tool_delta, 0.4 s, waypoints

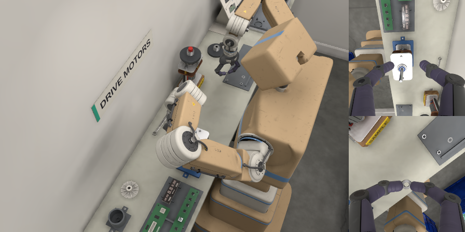R 208 1208 1049, 0 100 1, 95 0 32, 11, tips 0 -14 129, 0 13 130. L -19 1072 619, 0 100 0, -90 0 44, 46, tips 0 31 146, 0 -31 146. Base. Camera 1388, -3 83 56, 100 4 0

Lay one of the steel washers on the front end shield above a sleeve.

R397406442500499499489t500501499i500497498 L501500500500500500501i500500500 B500500500
